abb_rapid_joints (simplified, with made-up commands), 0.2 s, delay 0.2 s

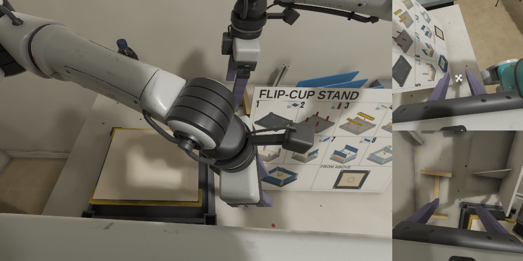R joints 101 19 -100 78 -78 86 -32, 519 -80 977, 0 0 -100, -100 0 0, 115. L joints 93 12 -95 125 -102 56 -156, 253 -131 963, -3 -52 -85, -100 5 1, 50. Torso joints 374. Base. Head 3 56. Camera 141 4 1330, 56 3 -83, 5 -100 0
T_ROB_R: MoveAbsJ [101.4,18.9,-100.3,78.4,-78.0,85.9,-32.1], v10, fine, tool0;
T_ROB_R: g_MoveTo 114.8;
T_ROB_L: MoveAbsJ [92.7,12.1,-95.0,124.8,-102.4,55.5,-155.9], v10, fine, tool0;
T_ROB_L: g_MoveTo 50.0;
Set_torso [373.8];
Set_base [0.0,0.0,0.0];
Set_head [3.0,56.1];

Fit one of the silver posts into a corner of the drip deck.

T_ROB_L: MoveAbsJ [89.4,12.5,-98.7,124.6,-107.4,53.3,-157.4], v150, fine, tool0;
Set_head [2.9,56.0];
